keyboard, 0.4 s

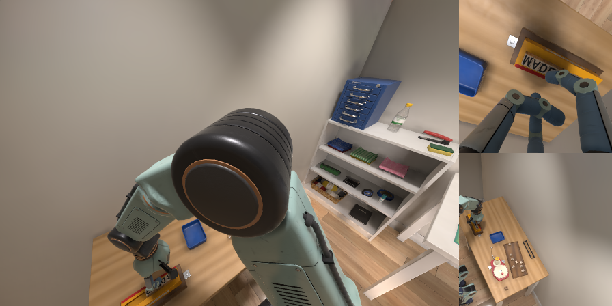R -224 601 192, 0 100 0, -87 0 -49, 36, tips 0 29 102, 22 12 147, -21 12 147. Base. Camera 707, 0 57 82, 100 0 0

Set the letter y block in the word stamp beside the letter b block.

> d63 r1 w91 e17
